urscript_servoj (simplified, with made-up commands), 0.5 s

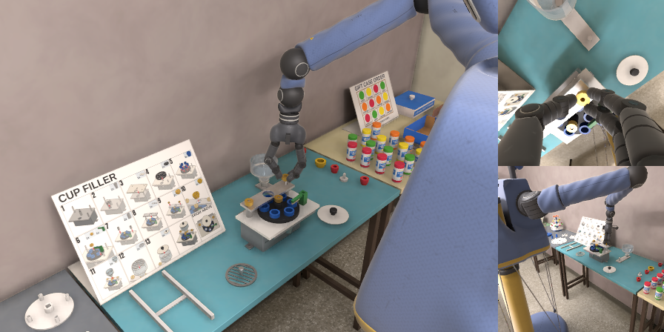R joints 110 43 -125 114 -60 9 -64, 686 -231 188, -4 10 -99, -75 -67 -4, 13, tips 0 -18 176, 15 19 178, -15 16 177. Torso joints 794. Base. Camera -128 696 961, 62 -59 -52, -69 -72 -1
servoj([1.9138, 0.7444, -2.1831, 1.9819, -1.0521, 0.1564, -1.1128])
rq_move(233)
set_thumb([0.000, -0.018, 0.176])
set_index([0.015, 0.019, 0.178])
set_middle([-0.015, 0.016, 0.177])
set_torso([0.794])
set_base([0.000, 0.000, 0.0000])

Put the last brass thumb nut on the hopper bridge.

servoj([1.9034, 0.7556, -2.1842, 1.9902, -1.0391, 0.1318, -1.1174])
rq_move(254)
set_thumb([0.000, -0.002, 0.169])
set_index([0.015, 0.006, 0.173])
set_middle([-0.015, 0.004, 0.172])
set_base([0.000, 0.000, 0.0001])
